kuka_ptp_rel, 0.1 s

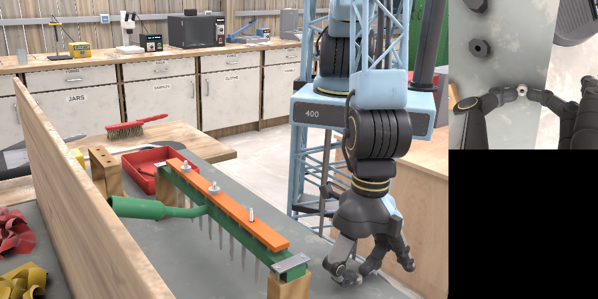R joints -9 37 5 125 -11 18 -122, 560 123 11, 0 0 -100, -82 57 0, 14, tips 0 -22 158, 30 115 165, 0 16 160, -30 107 171. Torso joints 524. Camera 1210 144 495, -85 -38 -36, -40 92 -1

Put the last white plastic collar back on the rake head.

GRIP(0.0)
SET_index({index_x 0.0, index_y -2.7, index_z 0.9})
SET_middle({middle_x 0.0, middle_y -1.4, middle_z 0.0})
SET_ring({ring_x 0.0, ring_y -1.1, ring_z 1.0})
